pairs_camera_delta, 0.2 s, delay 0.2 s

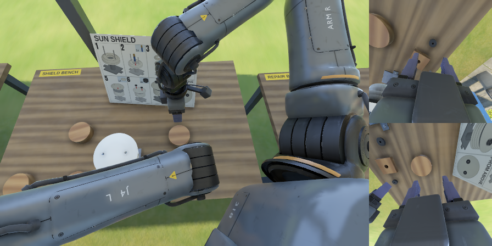R -26 -44 561, 0 39 92, -6 -92 39, 60. L 27 181 551, 3 38 93, 40 84 -36, 60. Camera 682, 0 -39 -92

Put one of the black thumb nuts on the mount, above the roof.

R: position x=+0 y=+0 z=+0 rotation rx=+0.0 ry=-0.1 rz=+0.0 | L: position x=+21 y=+15 z=+45 rotation rx=-0.7 ry=+0.3 rz=+5.4
